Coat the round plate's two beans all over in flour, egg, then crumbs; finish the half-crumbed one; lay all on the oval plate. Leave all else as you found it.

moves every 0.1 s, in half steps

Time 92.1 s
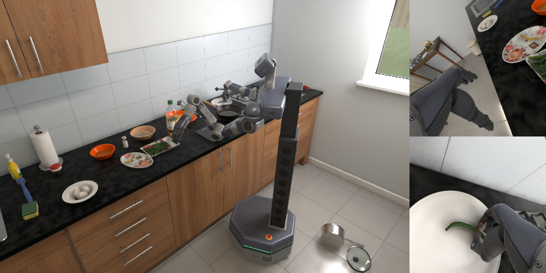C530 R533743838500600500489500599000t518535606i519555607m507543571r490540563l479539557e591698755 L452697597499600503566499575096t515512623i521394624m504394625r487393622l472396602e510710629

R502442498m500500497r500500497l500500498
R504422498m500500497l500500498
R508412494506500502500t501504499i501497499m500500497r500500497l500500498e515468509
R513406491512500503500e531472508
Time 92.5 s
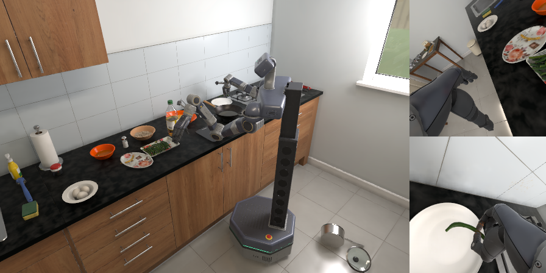C530 R533727838499600504489496599000t518535606i519555608m507544567r490540560l479539554e593692756 L451697597499600503566499575096t515512623i521394624m504394625r487393622l472396602e510710629

R521404487518500505500m500500497r500501498l500501498e544482503
R527402484525500509500e552494499
R529400484529500510500e554494497
R529400482529500508500i500496498m500501499r500501499l500501499
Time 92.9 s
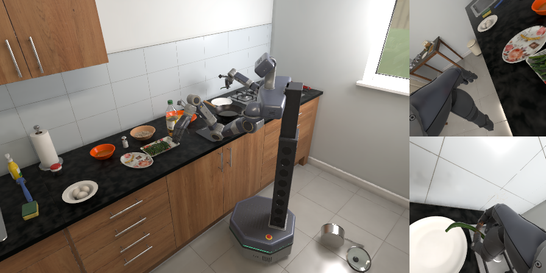C530 R539705836493597523490477597000t518536606i519555608m507544565r490541558l478540553e605690756 L452697597499600503566499575096t515512623i521394624m504394625r487393622l472396602e510710629

R529400482529500508500
R529402482529500508500
R529404482529500508500e538486494
R529404484527500508500e536482494
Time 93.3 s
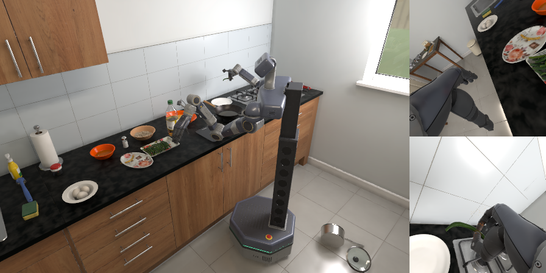C530 R545683833487589543492456589000t518536606i519555608m507545564r490542558l478541552e614688755 L451697597499600503566499575096t515512623i521394624m504394625r487393622l472396602e510710629

R529406484527500508500e528488494
R525414484527500508500e524490495
R519434489520500507500
R513454491512500503500
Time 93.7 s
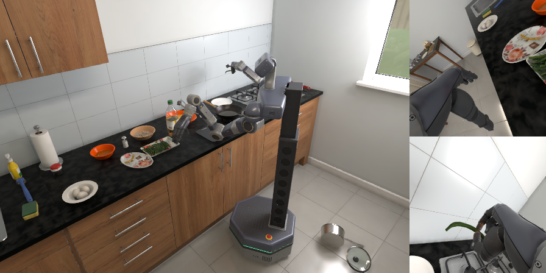C530 R549667832483580557495441581000t518536606i519555608m507545564r490542558l478541552e620686754 L452697597499600503566499575096t515512623i521394624m504394625r487393622l472396602e510710629

R508476494506500502500
hold
R502498498
hold
